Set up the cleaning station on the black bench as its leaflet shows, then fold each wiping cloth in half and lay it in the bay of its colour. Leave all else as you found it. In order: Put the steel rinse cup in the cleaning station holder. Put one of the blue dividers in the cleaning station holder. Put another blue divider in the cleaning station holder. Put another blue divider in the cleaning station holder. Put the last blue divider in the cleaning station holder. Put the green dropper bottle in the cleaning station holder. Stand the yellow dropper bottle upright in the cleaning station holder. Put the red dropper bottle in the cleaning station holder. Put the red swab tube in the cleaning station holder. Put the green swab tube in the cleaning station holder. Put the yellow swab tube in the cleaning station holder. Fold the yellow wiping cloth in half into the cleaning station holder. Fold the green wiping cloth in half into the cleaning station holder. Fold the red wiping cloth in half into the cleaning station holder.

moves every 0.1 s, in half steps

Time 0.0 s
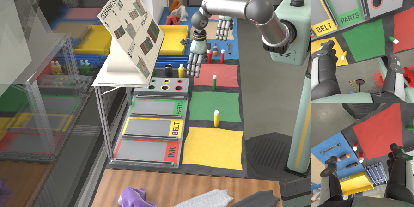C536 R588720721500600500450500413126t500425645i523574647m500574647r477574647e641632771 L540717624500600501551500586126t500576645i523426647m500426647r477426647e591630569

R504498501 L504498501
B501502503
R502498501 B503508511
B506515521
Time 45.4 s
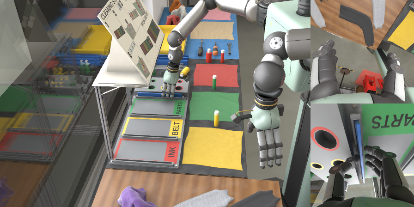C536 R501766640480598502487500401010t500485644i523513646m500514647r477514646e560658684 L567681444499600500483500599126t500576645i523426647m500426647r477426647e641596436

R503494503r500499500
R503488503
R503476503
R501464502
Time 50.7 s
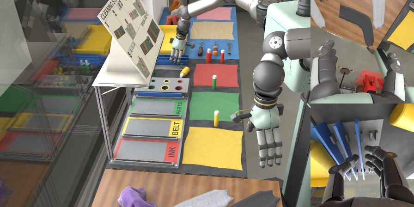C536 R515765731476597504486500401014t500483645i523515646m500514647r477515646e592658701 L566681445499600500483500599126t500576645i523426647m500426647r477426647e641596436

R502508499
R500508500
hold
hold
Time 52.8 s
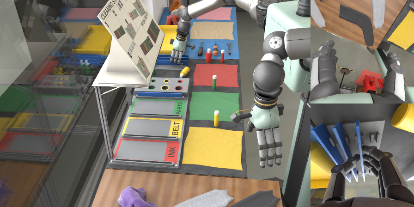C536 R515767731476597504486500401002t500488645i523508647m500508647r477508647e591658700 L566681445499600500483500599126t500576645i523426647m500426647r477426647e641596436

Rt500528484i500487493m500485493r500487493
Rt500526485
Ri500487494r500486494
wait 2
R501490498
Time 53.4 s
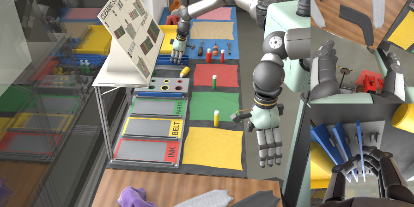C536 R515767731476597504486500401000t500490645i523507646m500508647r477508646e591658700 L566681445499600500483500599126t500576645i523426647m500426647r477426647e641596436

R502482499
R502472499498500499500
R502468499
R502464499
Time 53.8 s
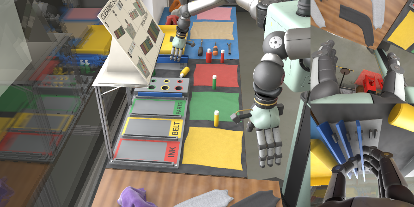C536 R515762731476597503486500401000t500490645i523507646m500508647r477508647e593658701 L566681445499600500483500599126t500576645i523426647m500426647r477426647e641596436

R503462497
R503456490
R505450483
R508444467
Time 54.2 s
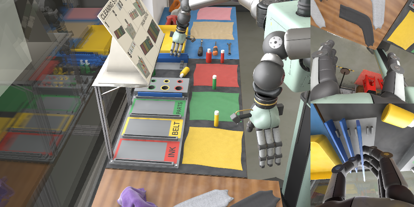C536 R515753730476597503486500401000t500490645i523507646m500508647r477508647e597656702 L566681445499600500483500599126t500576645i523426647m500426647r477426647e641596436

R508442452
R507452437
R504470426
R499484414
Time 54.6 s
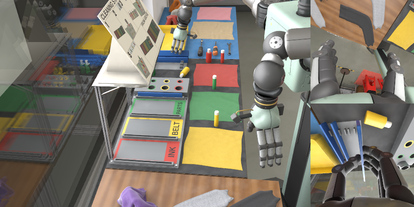C536 R516743717476597503486500401000t500490645i523507646m500508647r477508647e603655703 L567681445499600500483500599126t500576645i523426647m500426647r477426647e641596436

R497494407
R497498407
R498498405
R499498408
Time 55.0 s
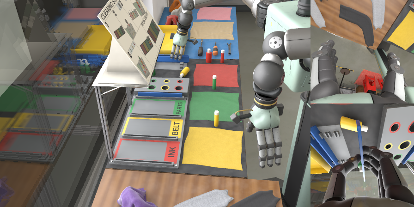C536 R515743697476597503486500401000t500490645i523507646m500508647r477508647e602655703 L566681445499600500483500599126t500576645i523426647m500426647r477426647e641596436

R498498405
R498500405
R495504406
R495508406
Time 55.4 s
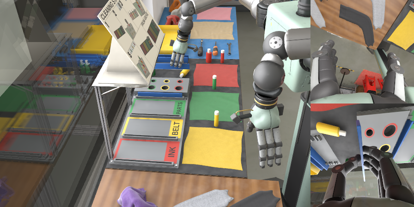C536 R514743676476597503486500401000t500490645i523507646m500508647r477508647e596655702 L567681445499600500483500599126t500576645i523426647m500426647r477426647e641596436

R495514408
R493518408
R492520410e432500477
R493520408499498502500e430498470
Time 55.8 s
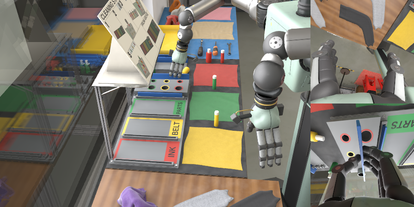C536 R512748656476597503486500401000t500490645i523507646m500508647r477508647e583656698 L566681445499600500483500599126t500576645i523426647m500426647r477426647e641596436

R490518409
R493520408
R490518409t500525486m500485493r500485493
R488516410
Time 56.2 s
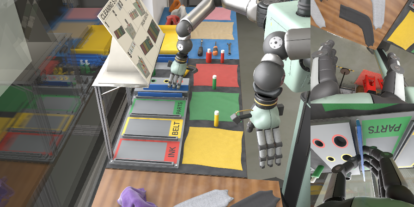C536 R509752636475597503486500401000t500490645i523507646m500508647r477508646e567657689 L566681445499600500483500599126t500576645i523426647m500426647r477426647e641596436

R486512408
R483508411e428502436
R483506413
R480504416
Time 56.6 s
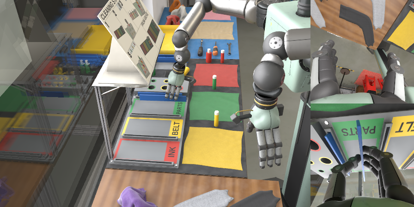C536 R505755616475597503486500401000t500490645i523507646m500508647r477508646e551659676 L566681444499600500483500599126t500576645i523426647m500426647r477426647e641596436

R478508422
R475514440
R470518455
R473516473
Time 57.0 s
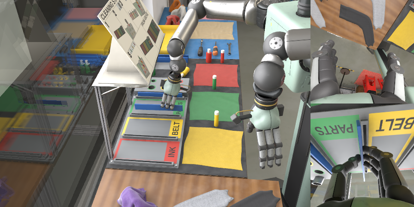C536 R498758602475597503486500401000t500490645i523507646m500508647r477508646e542661663 L566681444499600500483500599126t500576645i523426647m500426647r477426647e641596436

R481512486
R491506495
hold
hold
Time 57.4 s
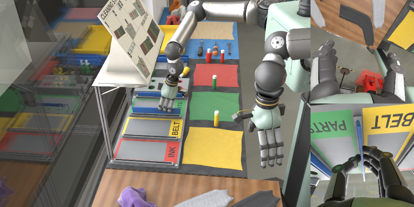C536 R496760600475597503487500401000t500490645i523507646m500508647r477508646e540663660 L567681445499600500483500599126t500576645i523426647m500426647r477426647e641596436

hold
R499500502501500504500
R499500502502502507500
R503498503501500509500
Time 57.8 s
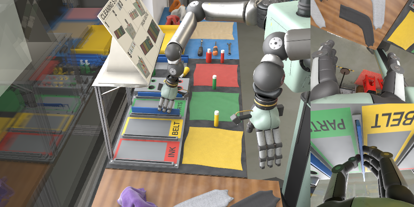C536 R495760600473596504486500401000t500490645i523507646m500508647r477508646e540663660 L566682444499600500483500599126t500576645i523426647m500426647r477426647e641596436

R508496502501500509500
R508496502501500509500
R506498500501500509500
hold
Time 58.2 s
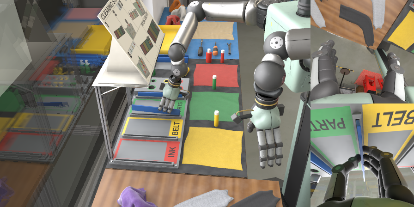C536 R496760600466594505486500401000t500490645i523507646m500508647r477508646e541663661 L567681444499600500483500599126t500576645i523426647m500426647r477426647e641596436

hold
hold
hold
hold
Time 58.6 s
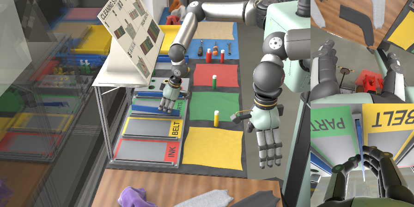C536 R496760600466594505486500401000t500490645i523507646m500508647r477508646e541663661 L566681444499600500483500599126t500576645i523426647m500426647r477426647e641596436

hold
R501498502
R501498504
hold
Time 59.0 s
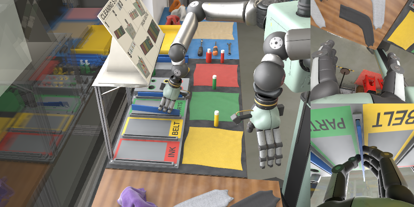C536 R496760600466594505486500401000t500490645i523507646m500508647r477508646e541663661 L567681444499600500483500599126t500576645i523426647m500426647r477426647e641596436

hold
hold
R501500502
R498504501
R498508501500498500500t500524487i500486493r500485492
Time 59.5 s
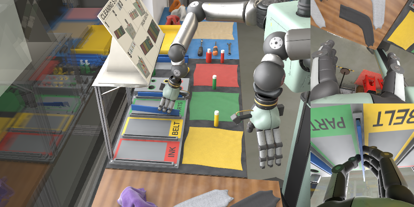C536 R496761601466594505486500401000t500490645i523507646m500508647r477508646e541664661 L567681444499600500483500599126t500576645i523426647m500426647r477426647e641596436

R499508502
R501508502
R502508501
R502508501
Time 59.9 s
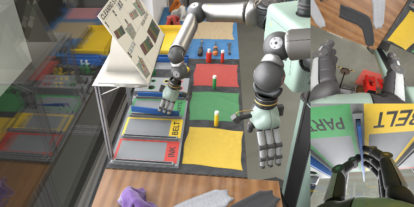C536 R495763601466594505487500401000t500490645i523507646m500508647r477508646e541665661 L567681444499600500483500599126t500576645i523426647m500426647r477426647e641596436

R501506502499500498500
R499504502499500496500
R499504502500500494500e494494492
R499504502500500494500
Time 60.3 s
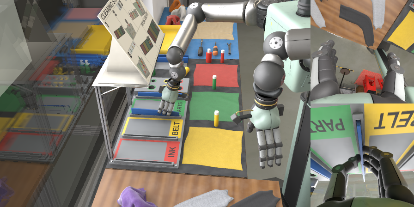C536 R495764601470595504487500401000t500490645i523507646m500508647r477508646e540665660 L567681444499600500483500599126t500576645i523426647m500426647r477426647e641596436

R499502502499500496500
R499502502499500496500
R499502502499500496500
R499502502499500498500
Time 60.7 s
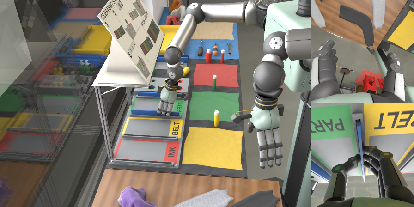C536 R495765601473596504487500401000t500490645i523507646m500508647r477508646e540665659 L567681444499600500483500599126t500576645i523426647m500426647r477426647e641596436

R501502502499500498500
R501504502
hold
R501498502
hold
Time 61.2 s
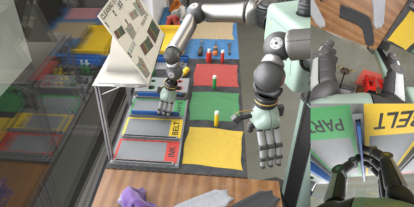C536 R495765601474597503487500401000t500490645i523507646m500508647r477508646e540665659 L567682444499600500483500599126t500576645i523426647m500426647r477426647e641596436

hold
hold
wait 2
R502498501501500502500t500517492i500490496m500489495r500489495
Rt500505498i500497499m500497499r500497499
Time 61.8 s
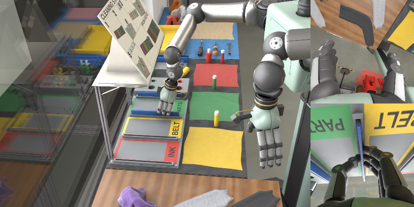C536 R495765601474596504487500401000t500490645i523507646m500508647r477508646e540665659 L567681444499600500483500599126t500576645i523426647m500426647r477426647e641596436

R504496501t500499500i500501500m500501500r500501500
R506494502
R510490501i500501500m500501500r500501500
R515484498t500500499
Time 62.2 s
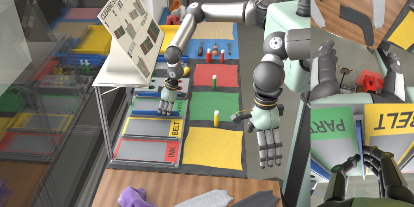C536 R496764601473596504487500401004t500488645i523509646m500510647r477510647e540664660 L566681444499600500483500599126t500576645i523426647m500426647r477426647e641596436

R524478497t500497499i500503499m500503499r500503499
R532472497t500495500i500505500m500506500r500505500
R538466499m500505500
R537466501t500498500
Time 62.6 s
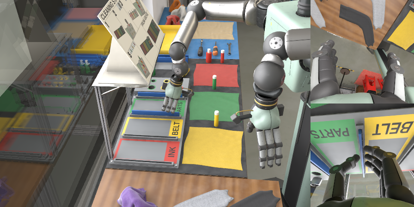C536 R502758600473596504487500401012t500484645i523513646m500514647r477513646e541662662 L567681444499600500483500599126t500576645i523426647m500426647r477426647e641596436

R525478501
hold
hold
hold
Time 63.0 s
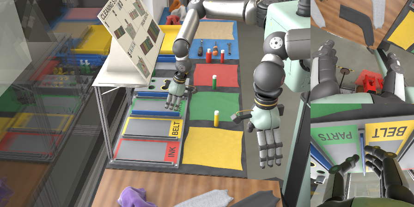C536 R505756600473596504487500401014t500484645i523514646m500515647r477514646e542661663 L567681444499600500483500599126t500576645i523426647m500426647r477426647e641596436

hold
hold
hold
hold
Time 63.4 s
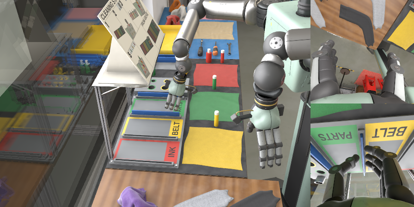C536 R505756600473596504487500401014t500484645i523514646m500515647r477514646e542661663 L567681444499600500483500599126t500576645i523426647m500426647r477426647e641596436

R506494521
R511492545499502502500
R515488567499502504500
R518486583501502504500
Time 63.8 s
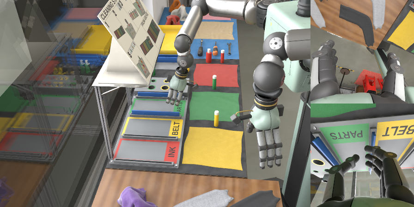C536 R507754611472596504486500401014t500484645i523514646m500515647r477514646e547660671 L566681444499600500483499599126t500576645i523426647m500426647r477426647e641596436

R520486590e560486569
R520486592501500502500e568484571
R516488591
R513490588499500502500
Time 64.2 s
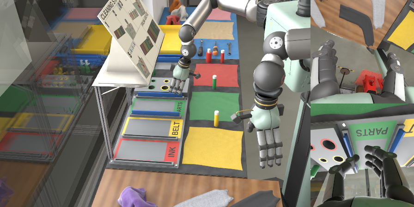C536 R511751630470595504486500401014t500484645i523514646m500515647r477514646e562658686 L567681445499600500483500599126t500576645i523426647m500426647r477426647e641596436

R510490589
R512490591
R510490591
R510490591
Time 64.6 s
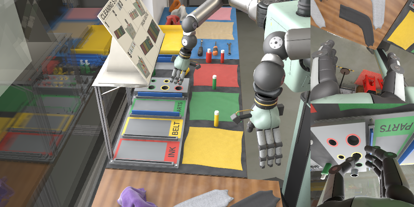C536 R513750650470595504486500401014t500484645i523514646m500515647r477514646e580657697 L567681445499600500483500599126t500576645i523426647m500426647r477426647e641596436

R510490589
R510490589
R510492589
R508492588
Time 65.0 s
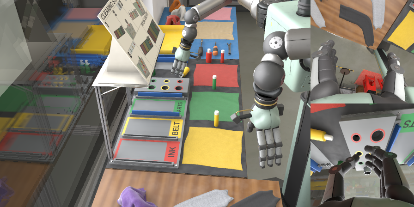C536 R515748670470595504486499401014t500484645i523514646m500515647r477514646e595656702 L567681445499600500483500599126t500576645i523426647m500426647r477426647e641596436

R508494590
R506496588
R506496588
R508496590e532504504 Le498498501
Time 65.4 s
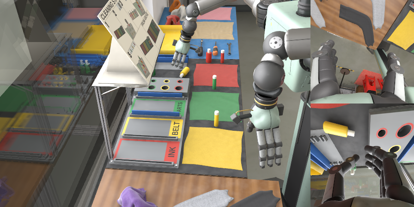C536 R516747689470595504486500401014t500484645i523514646m500515647r477514646e605655703 L566681445499600500483500599126t500576645i523426647m500426647r477426647e641596436

R506498588
R506498590
R508498590
R506498588
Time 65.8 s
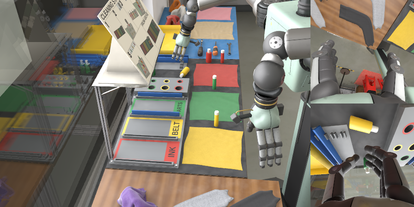C536 R518748709470595504486499401014t500484645i523514646m500515647r477514646e609655704 L567681445499600500483500599126t500576645i523426647m500426647r477426647e641596436

R505500587501502502500
R503502587
R502512582502500501500
R499524577
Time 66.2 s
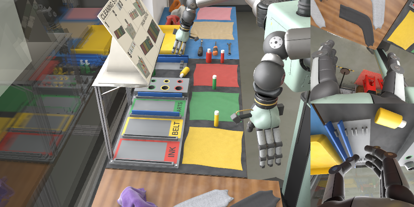C536 R518750728470595504485500401014t500484645i523514646m500515647r477514646e606655704 L567681445499600500483500599126t500576645i523426647m500426647r477426647e641596436

R496538566
R496546555
R497542537
R500532519
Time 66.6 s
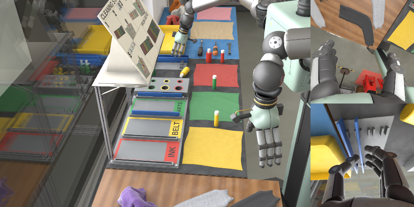C536 R517759739470595504486500401014t500484645i523514646m500515647r477514646e598657702 L566681445499600500483500599126t500576645i523426647m500426647r477426647e641596436

R503516505
hold
hold
hold
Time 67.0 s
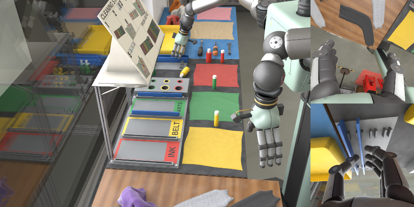C536 R517761740470595505485500401014t500484645i523514646m500515647r477514646e596657702 L567681445499600500483500599126t500576645i523426647m500426647r477426647e641596436

R501498498
hold
R501498498
R501498496
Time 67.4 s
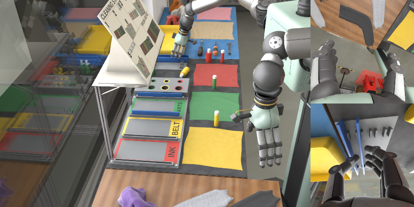C536 R517761740470595505485500401014t500484645i523514646m500515647r477514646e596657702 L566681445499600500483500599126t500576645i523426647m500426647r477426647e641596436

R502498494
hold
hold
hold
R502500501
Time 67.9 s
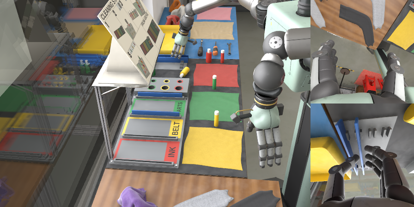C536 R517761739470595505485500401014t500484645i523514646m500515647r477514646e596657702 L566681445499600500483500599126t500576645i523426647m500426647r477426647e641596436

R502506501
R502510499
R502508499
R502508499
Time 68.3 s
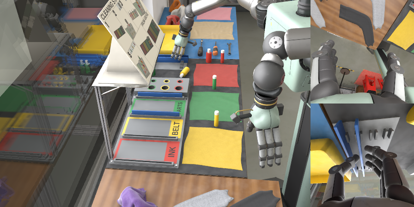C536 R517764739470595505485500401014t500484645i523514646m500515647r477514646e595658702 L566681445499600500483500599126t500576645i523426647m500426647r477426647e641596436

R502508499
R502508501
R502508501
R502508499
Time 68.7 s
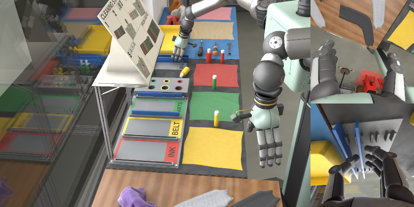C536 R517766740470595505485500401014t500484645i523514646m500515647r477514646e594658701 L566681445499600500483500599126t500576645i523426647m500426647r477426647e641596436

R502506499499498502500
R502502499
R502498499500500500500
hold
hold
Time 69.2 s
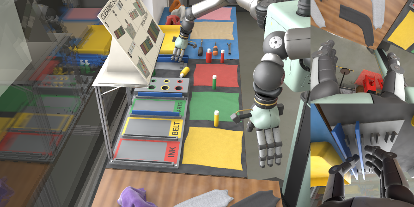C536 R517767740469595504486500401014t500484645i523514646m500515647r477514646e593659701 L566681445499600500483500599126t500576645i523426647m500426647r477426647e641596436

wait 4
Rt500503500i500497500m500496500r500497500
Rt500504500i500495500m500494500r500495500
Rt500504500
R502496499t500504500i500495500m500494500r500495500
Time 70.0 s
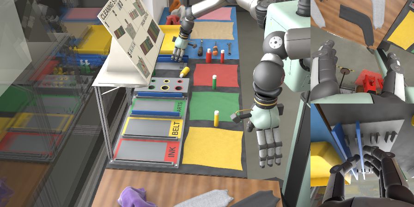C536 R517767740469595504486500401006t500487645i523511647m500510647r477511647e593659701 L566681445499600500483500599126t500576645i523426647m500426647r477426647e641596436

Rt500504500i500495500m500494500r500495500
Rt500499500i500495500r500495500
Rt500504498i500498499m500497498r500498499
Rt500515493i500494497m500493496r500494497
